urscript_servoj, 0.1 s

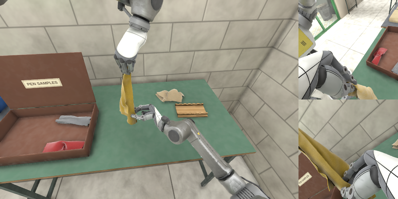R joints 10 21 -21 109 -135 30 -116, 563 13 1016, 20 96 -21, 98 -20 0, 6, tips 16 36 134, 26 60 136, 7 57 135, -11 43 71. L joints 125 27 -118 68 -42 101 20, 578 26 1249, 29 9 -95, 83 -52 21, 0, tips 18 -45 134, 28 -53 135, 4 -47 133, -11 -47 60. Torso joints 805. Base. Camera 135 -11 1509, 72 -9 -69, -12 -99 0
servoj([0.1700, 0.3739, -0.3726, 1.9093, -2.3624, 0.5243, -2.0288]) # right
rq_move(241) # right
set_thumb([0.016, 0.036, 0.134]) # right
set_index([0.026, 0.060, 0.136]) # right
set_middle([0.007, 0.057, 0.135]) # right
set_ring([-0.011, 0.043, 0.071]) # right
servoj([2.1848, 0.4708, -2.0573, 1.1898, -0.7418, 1.7631, 0.3528]) # left
rq_move(255) # left
set_thumb([0.018, -0.045, 0.134]) # left
set_index([0.028, -0.053, 0.135]) # left
set_middle([0.004, -0.047, 0.133]) # left
set_ring([-0.011, -0.047, 0.060]) # left
set_torso([0.805])
set_base([0.000, 0.000, 0.0000])

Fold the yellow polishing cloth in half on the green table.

servoj([0.1752, 0.3731, -0.3726, 1.9040, -2.3614, 0.5241, -2.0284]) # right
rq_move(255) # right
set_thumb([0.017, 0.040, 0.135]) # right
set_index([0.025, 0.054, 0.136]) # right
set_middle([0.007, 0.052, 0.136]) # right
set_thumb([0.020, -0.064, 0.126]) # left
set_index([0.023, -0.042, 0.131]) # left
set_middle([0.005, -0.042, 0.130]) # left
